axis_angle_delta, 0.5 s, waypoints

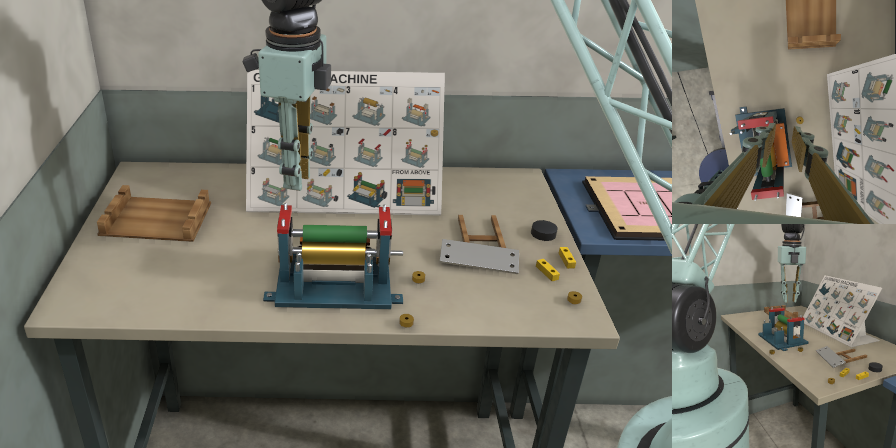R 558 -609 1009, 0 0 -100, -26 -96 0, 34. Base. Camera 468 509 1627, 1 -84 -55, -100 -2 1

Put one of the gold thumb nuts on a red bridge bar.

position: -1.0 -3.6 -3.0; rotation: -0.01 0.00 1.00 43.7; gripper: 3.8
base: 0.0 0.0 0.0
